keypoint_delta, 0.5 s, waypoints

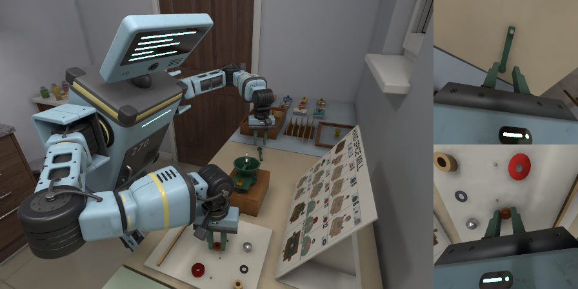R -14 551 447, 0 100 0, -99 0 15, 22. L 184 518 975, 0 100 0, -100 0 7, 30. Base. Camera 577, -1 48 88, 100 3 0

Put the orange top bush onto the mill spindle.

R560372633492500505510500492
